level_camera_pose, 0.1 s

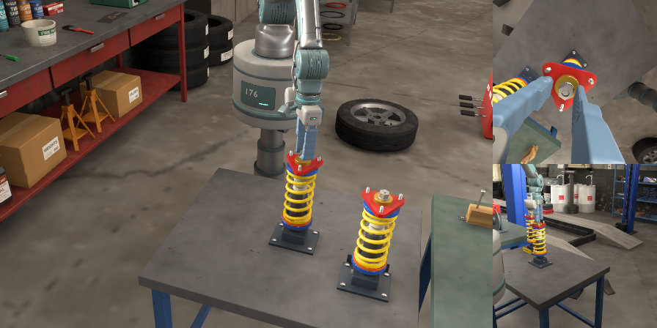R 178 652 1145, 0 100 0, -18 -1 98, 38. Base. Camera 972, 2 53 85, 100 -3 0
R544663536500600500482499598038 B500500500

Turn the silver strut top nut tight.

R543663535500600501440499580038
